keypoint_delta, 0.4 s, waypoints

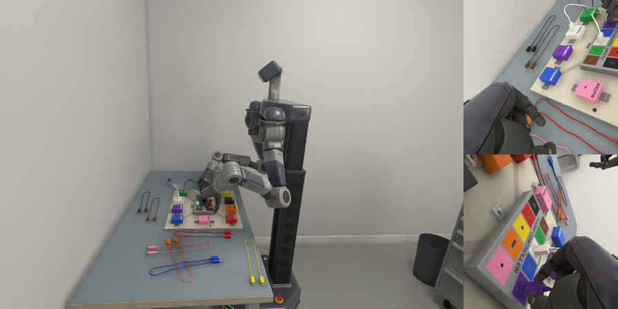R -149 621 1350, -50 86 -10, 9 -7 -99, 3, tips 15 34 124, 16 60 125, 7 45 63, -10 43 56, -22 42 51. L -60 521 969, 7 99 12, 88 0 -48, 13, tips 15 -27 125, 15 -66 125, 7 -44 74, -10 -40 66, -21 -39 60. Base. Camera 1485, 1 27 96, 100 -5 0

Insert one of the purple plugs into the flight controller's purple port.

R499511505501501493499500501t505527489i505471486m500500500r500500500l500500500 L500500500496500503504500498t500500500i500499500m500500499r500500500l501500499 B500500500
